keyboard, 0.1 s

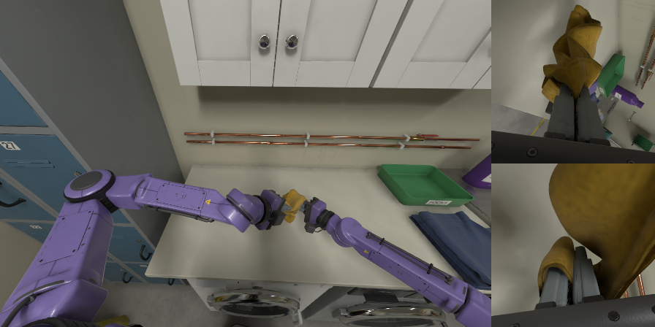R 191 538 412, -61 21 77, -6 -97 22, 8. L 120 434 296, 65 62 43, 44 -77 46, 7. Base. Head 11 40. Camera 673, 0 64 76, 100 0 0

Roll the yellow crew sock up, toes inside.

R> k1 j1 x2 L> d1 x2
